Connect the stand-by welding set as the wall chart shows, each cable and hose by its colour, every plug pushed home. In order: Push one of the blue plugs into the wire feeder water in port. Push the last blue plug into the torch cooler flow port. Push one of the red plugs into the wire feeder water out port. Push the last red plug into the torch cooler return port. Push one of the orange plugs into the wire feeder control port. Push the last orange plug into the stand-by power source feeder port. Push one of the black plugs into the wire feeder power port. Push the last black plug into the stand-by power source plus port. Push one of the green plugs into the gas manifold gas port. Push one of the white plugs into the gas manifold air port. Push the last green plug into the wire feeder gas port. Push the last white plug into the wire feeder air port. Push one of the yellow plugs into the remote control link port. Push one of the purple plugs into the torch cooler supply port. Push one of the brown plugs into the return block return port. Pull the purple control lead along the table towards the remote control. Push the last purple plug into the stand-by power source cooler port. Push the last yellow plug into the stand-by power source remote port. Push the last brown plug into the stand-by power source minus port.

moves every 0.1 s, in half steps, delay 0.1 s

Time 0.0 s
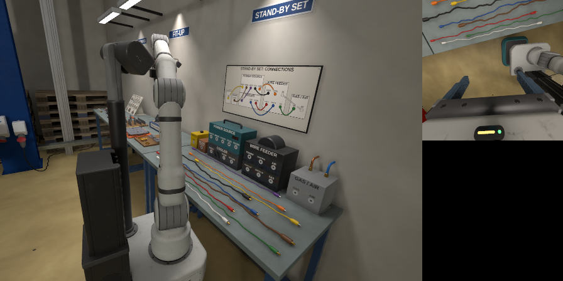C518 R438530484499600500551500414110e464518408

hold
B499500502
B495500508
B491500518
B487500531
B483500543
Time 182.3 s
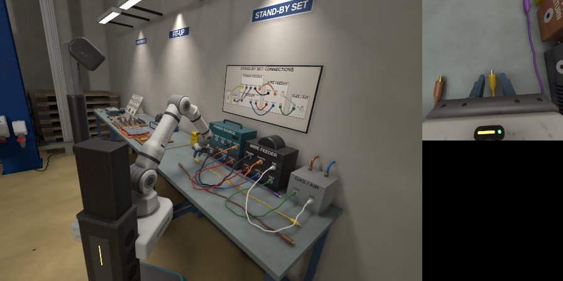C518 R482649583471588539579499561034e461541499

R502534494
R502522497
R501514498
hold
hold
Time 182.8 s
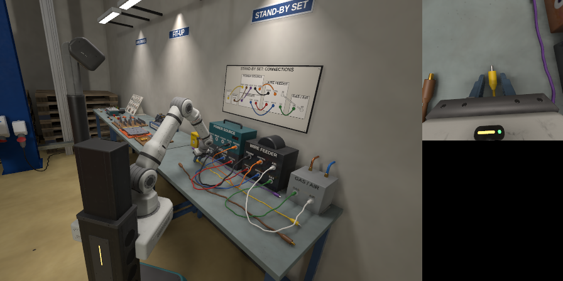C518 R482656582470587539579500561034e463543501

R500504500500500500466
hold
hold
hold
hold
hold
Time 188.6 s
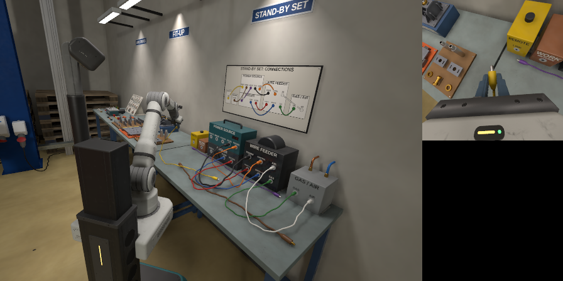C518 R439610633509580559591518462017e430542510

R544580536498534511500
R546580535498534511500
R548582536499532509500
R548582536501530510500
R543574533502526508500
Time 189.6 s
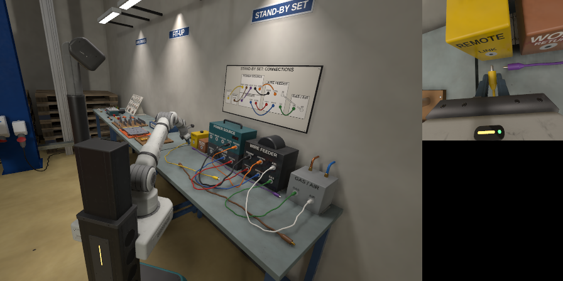C518 R460646649523584549560527425017e437571532

R498498499
hold
hold
hold
R502498501
R504498505501500498500
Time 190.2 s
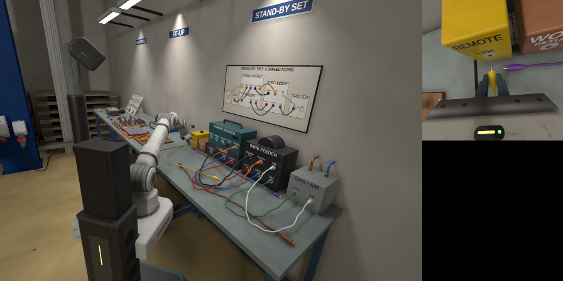C518 R460646650523584549560528425017e437571532

R506500506
R506498506501500498500
R507498507
R507498507501500498500
R508500505
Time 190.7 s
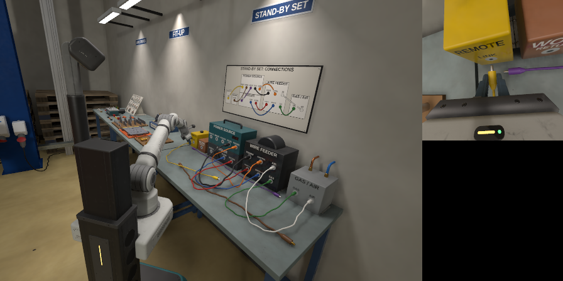C518 R462646652524583550560527425017e437573533

R508498505
R508498505
R508500505
R508500505
R508500505
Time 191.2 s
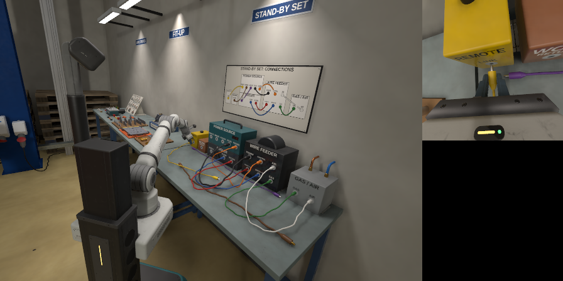C518 R464645653524583550560527425017e438576534

R510500507
R510498507
R510498507
R510498507
R512498508
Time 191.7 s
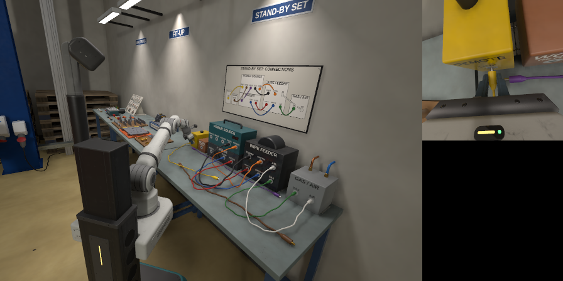C518 R466646655524583550560527425017e439579535

R512498508
R515498510
R517498511
R520498513
R517498511
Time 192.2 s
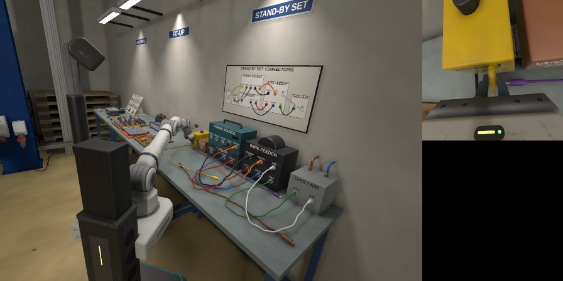C518 R467646656523584549560527425017e440582536

R518498512
R517498511
R503502502501500498500
R503500502
hold
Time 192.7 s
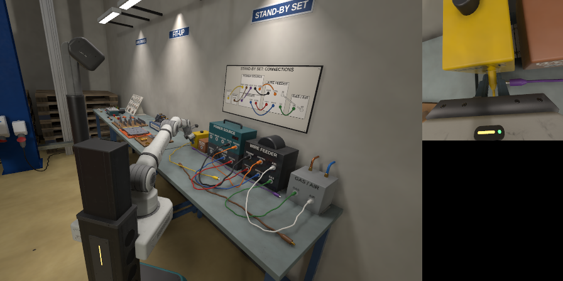C518 R467646656523584549560527425017e440582536

hold
hold
hold
R500500500500500500500
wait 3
R500500500500500500514
hold
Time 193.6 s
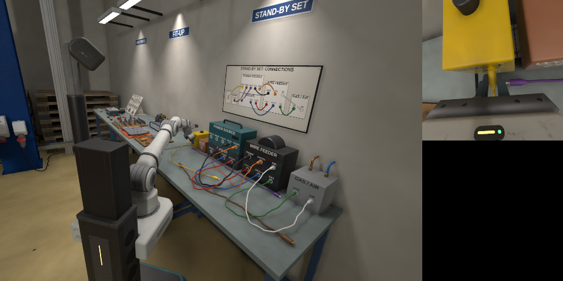C518 R467646656523584549560527425017e440582536

hold
hold
R499496497
R498484492504500498500
R495468485504498498540
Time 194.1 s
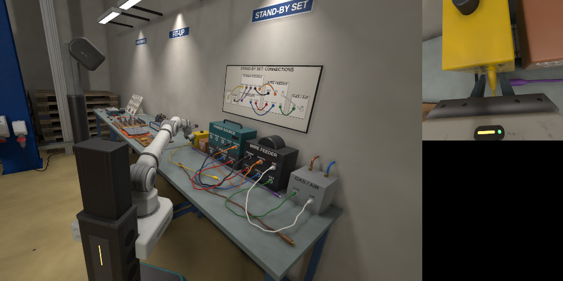C518 R467645656524584549560527425031e440580535

R486448474499490497540
R480436472497482498540
R474426481495472497540
R474424492493466496536
R472426503494466494500
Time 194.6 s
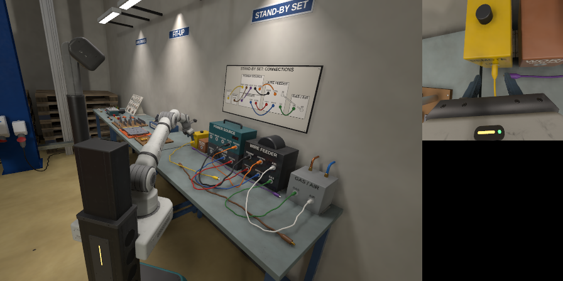C518 R463629650518584551572524435062e439566529

R470430506494466494500
R469432504494464494500
R472436496494464494500
R473440482496466495500
R475446469497466493500
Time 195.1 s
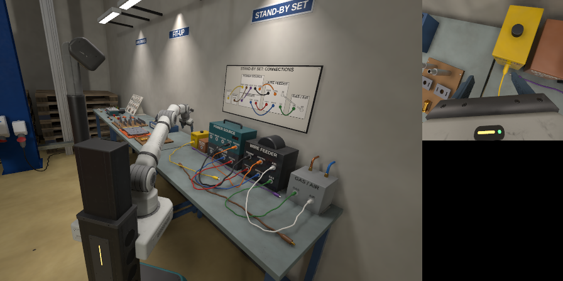C518 R455611650506586551591517462084e438564527

R480458454497466493500
R486472445497464493500
R492488440497464493500
R500506438497464493500
R509526446497466493500
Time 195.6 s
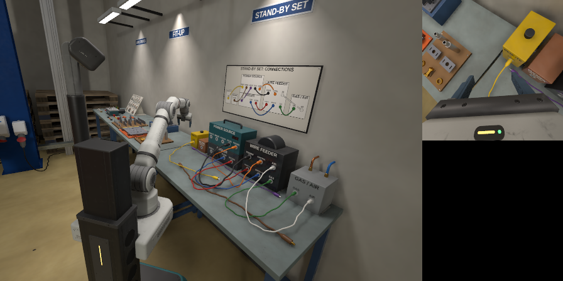C518 R450603637495586550599510493084e439547515

R519542460499466494500
R521556478500464493500
R526562493500464493500
R526566508500464493500
R527566518500466493500
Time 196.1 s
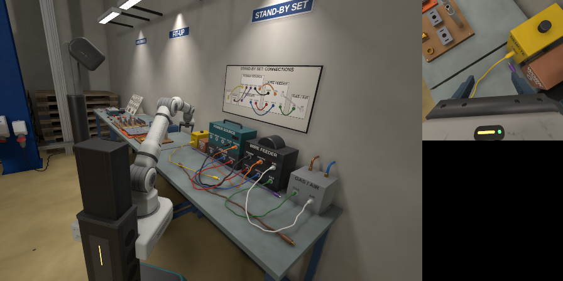C518 R456617630485587546597503526084e444549515

R525566524500466493500
R525566528502466494500
R524564533502468494500
R520558532503472495500
R515544524503478495500
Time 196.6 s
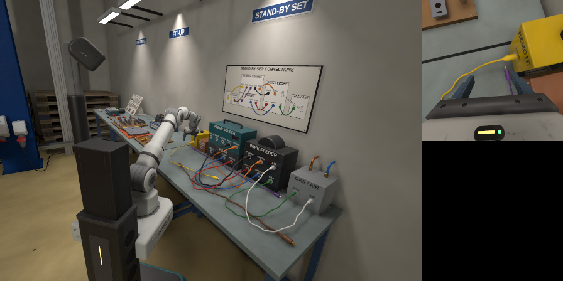C518 R463634637477588541584497555084e451567527

R510530514502486497500
R503514507
R501504503
hold
R501500498500500500500
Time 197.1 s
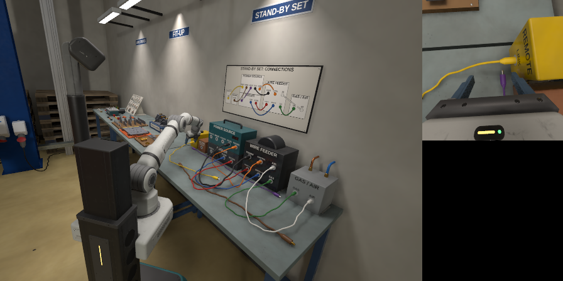C518 R464640640475588540579495562084e453572529

R501502498
R507510493
R514522485499500502500
R518530480
R517534482499498502500
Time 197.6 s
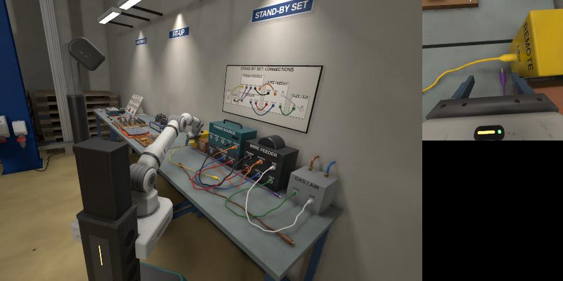C518 R466644638474588540579496562084e454572528

R509536489
R505540496
R500534500
R498524499
R492510495
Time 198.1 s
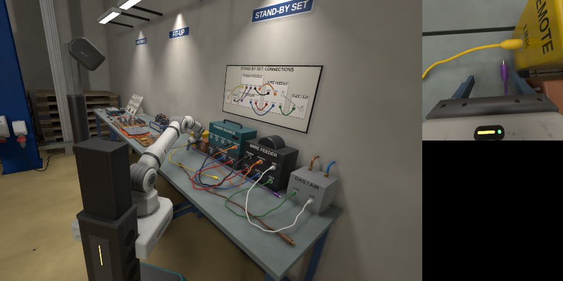C518 R468653637473588539578496562084e456574529

R484502487
R480498482
R480498482
R481498485
R484496487
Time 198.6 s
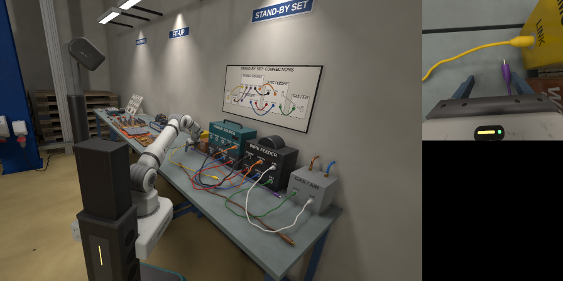C518 R464654633473588539578496562084e453568527

R492484495
R498470499500500500460
R502454504499502502460
R502444511499504502460
R505452529496508502461
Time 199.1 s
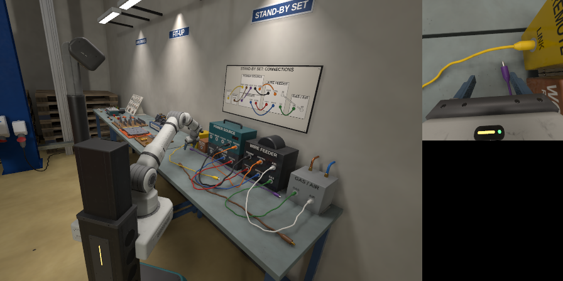C518 R463646633473588539579497561069e452565525

R507466548496508502500
R507482548498508503500
R507492533
R503496517
R501500506
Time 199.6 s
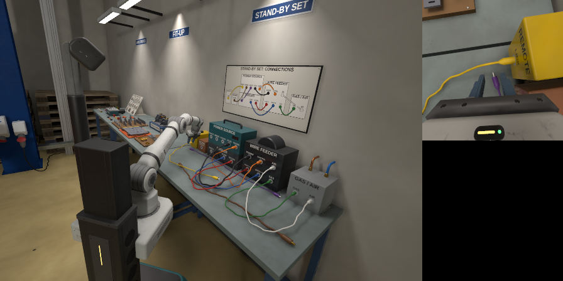C518 R464640642474588539582500557035e453577531

hold
hold
R504512498500500500505
R507528493
R510544488501498503500
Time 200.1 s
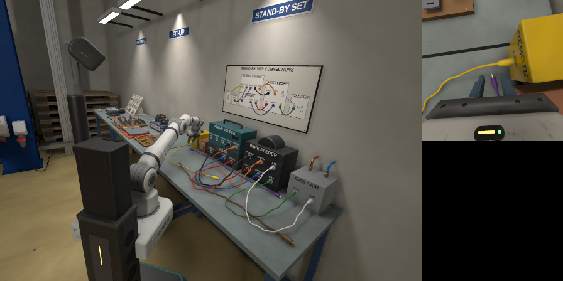C518 R465642642474588539582500557040e454577531

R512550486
R509550489502498501500
R506542494
R503530495
R502520497
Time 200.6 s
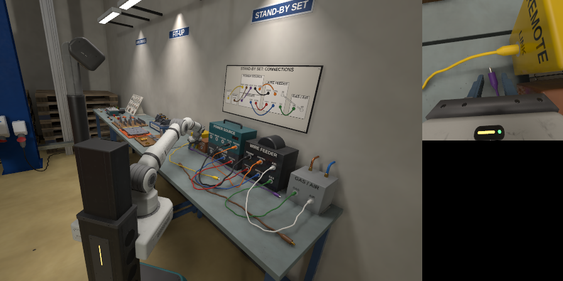C518 R467654640472588539581500558040e455579531

hold
hold
R500500500500500500460
hold
hold
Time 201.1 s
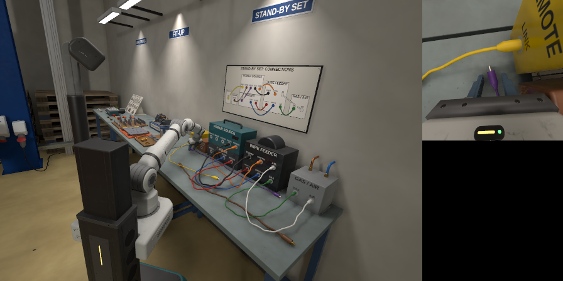C518 R467656640472588539581500558036e456579531

hold
hold
hold
R500498500
R500486500
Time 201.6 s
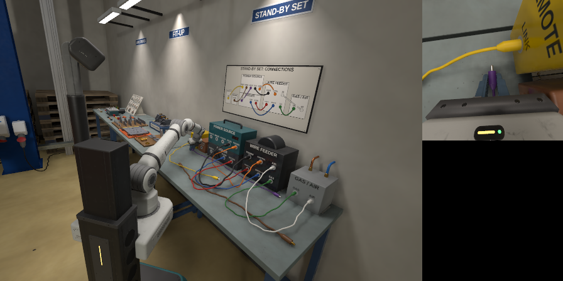C518 R467656640472588539581500558017e456579531

R498470499
R492454495500502500500
R482444491502504501500
R468428486505506503500
R454416482507508504500
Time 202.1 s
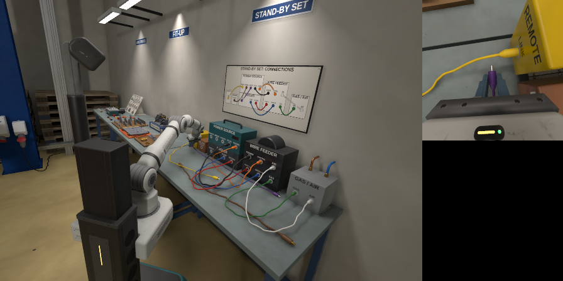C518 R464643638472586542583500556017e453569527

R443412482507510504500
R438416485508510505500
R432422491508510505500
R423426497508510505500
R418430501508510505500
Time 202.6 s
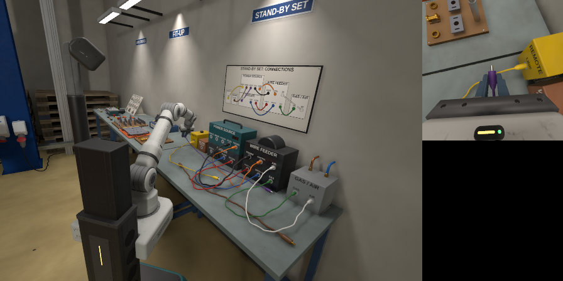C518 R446621635473582551588500547017e443551517

R420432502508510505500
R425434498508510505500
R432436494508508503500
R451448494506506502500
R471466497
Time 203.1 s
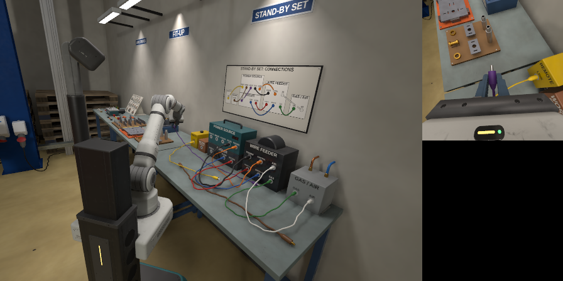C518 R427604634475577559592500540017e433541509

R487484498
hold
hold
hold
hold
hold
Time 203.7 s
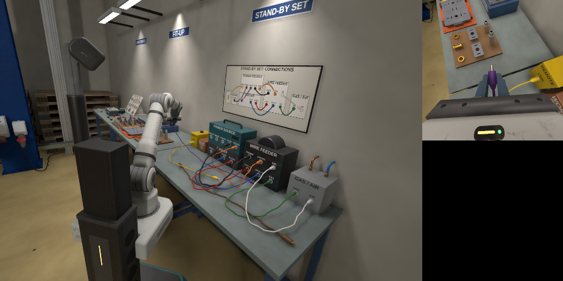C518 R426602634474577559592500540017e432541508

hold
R509508489500506500500
R523518477498512499500
R541528463498522499500
R556536451496530499500
R566542447494536498500
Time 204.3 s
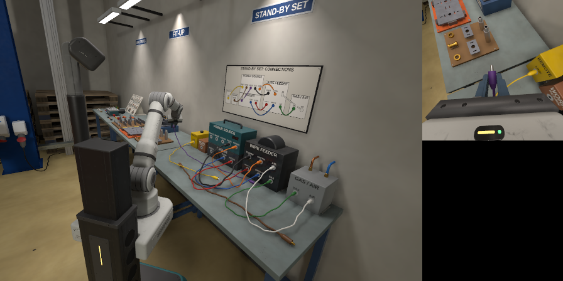C518 R432607628482577561596500528017e433536502

R566542450494538498500
R566540455494538498500
R567538456494536498500
R567536460494536498500
R565536463494538501500
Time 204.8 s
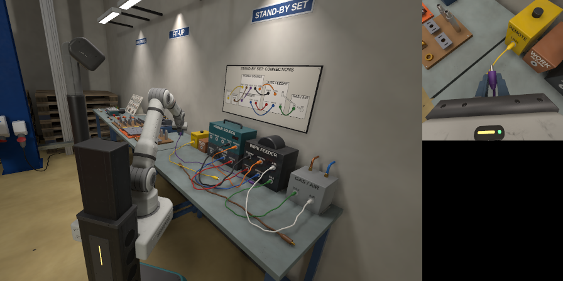C518 R450618615503581559600500494017e435532497

R566536465494538501500
R568538466494538501500
R569538468494538501500
R567538470494538501500
R569538471494538501500
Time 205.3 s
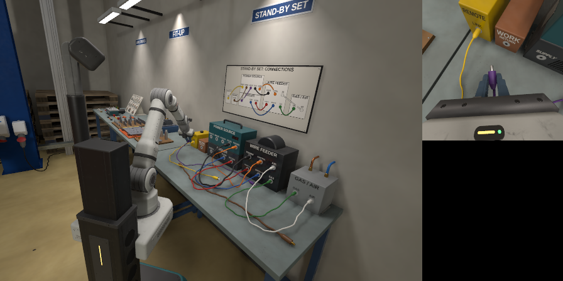C518 R468629606521584550592501460017e439534498

R572538473494538501500
R577542477496538502500
R578544479496538502500
R575540487496534502500
R568536495498528503500
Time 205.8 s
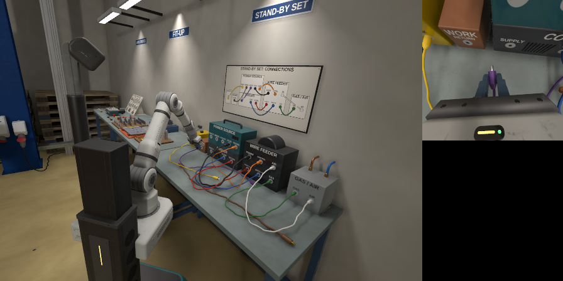C518 R488640600535586536572500431017e446540505

R554528502499520502500
R537520505499514502500
R518510505
R506502502500502500500
hold
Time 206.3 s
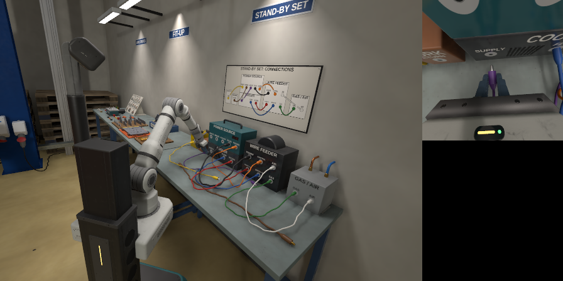C518 R499646601538588530562500422017e450545509

hold
hold
hold
hold
hold
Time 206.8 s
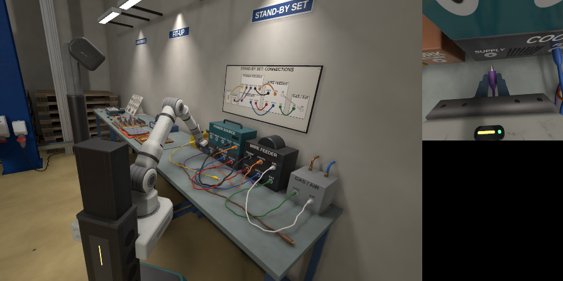C518 R499646601538587530562500421017e450545509

hold
hold
hold
R503500502
R507500504
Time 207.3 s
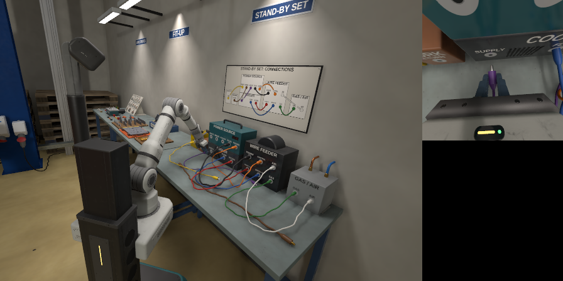C518 R499646601538587530562500421017e450545509

R508500505498500499500
R508498505
R507498507
R510498507
R510498507
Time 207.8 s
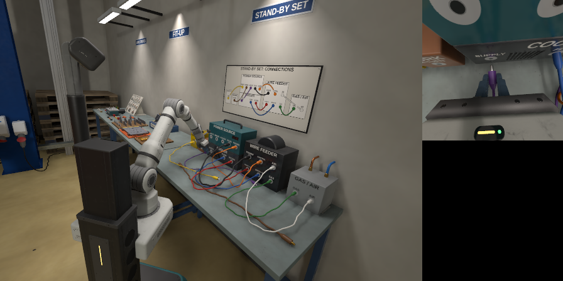C518 R501646603538588530562500421017e451547510

R508500505
R507500507
R507500507
R508498505
R508498505
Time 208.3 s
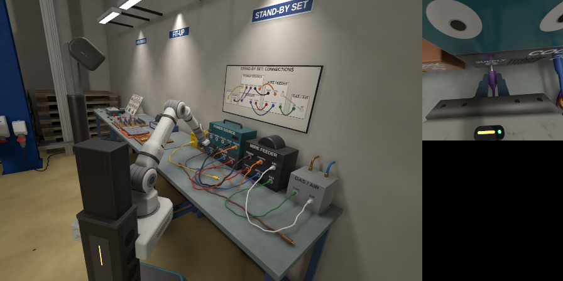C518 R504646604538588530562499421017e453548512

R508498505
R508500505
R510498507
R512498508
R513498509
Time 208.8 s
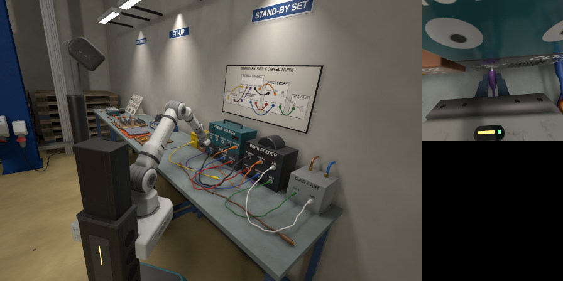C518 R505646606538588529562500422017e454550513

R513498509
R517498511
R518498512
R518498512
R518498512
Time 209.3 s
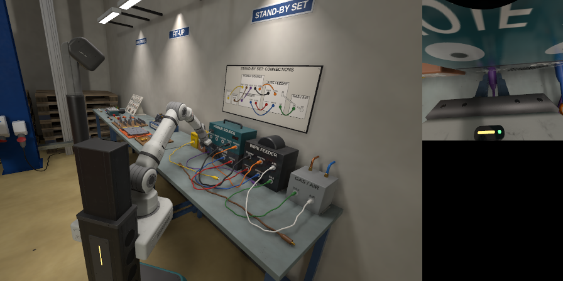C518 R507646607537588529562499421017e455551514

hold
R503502502501500498500
R503500502
hold
hold
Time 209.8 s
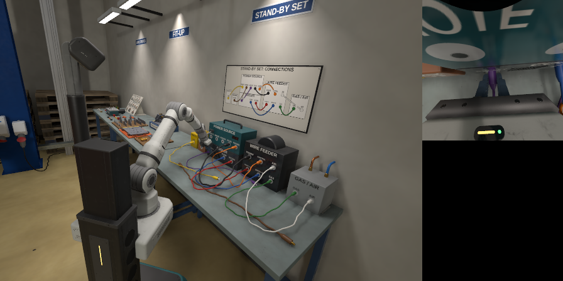C518 R507646607537588529562499421017e454551514

hold
hold
R500500500500500500500
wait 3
R500500500500500500514
hold
hold
